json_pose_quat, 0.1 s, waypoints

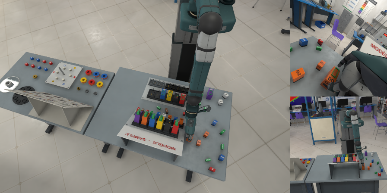R 682 -2 73, 4 15 -99, 97 -24 0, 39, tips 15 9 124, 15 84 125, 7 44 74. Base. Camera 1026 -186 1044, -51 -10 -86, -11 99 -5
{"arm": {"position": [0.682, -0.002, 0.073], "rotation": [0.048, -0.785, -0.615, -0.060], "gripper": 0.039, "thumb": [0.015, 0.009, 0.124], "index": [0.015, 0.084, 0.125], "middle": [0.007, 0.044, 0.074]}, "base": [0.000, 0.000, 0.000]}

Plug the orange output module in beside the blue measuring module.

{"arm": {"position": [0.682, -0.002, 0.056], "rotation": [0.047, -0.786, -0.613, -0.060], "gripper": 0.031, "thumb": [0.015, 0.014, 0.124], "index": [0.015, 0.076, 0.125]}}
